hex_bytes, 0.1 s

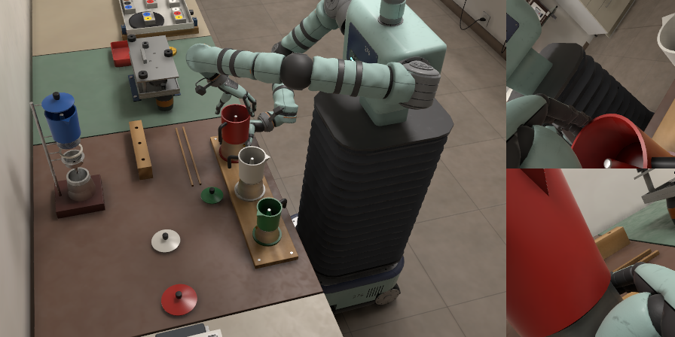R -9 1125 1236, -38 29 -88, -92 0 40, 77, tips 14 -4 105, 19 85 105, 5 85 106. L -10 998 1237, 0 100 0, -100 0 -1, 81, tips 13 14 101, 18 -89 104, 3 -88 105. Base. Camera 1177, 3 70 71, 100 -4 0

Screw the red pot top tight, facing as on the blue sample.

8008008008008008003D68008008008008008008008008007FD7F67948008008000008008008007FF7E77E6800800800800800800
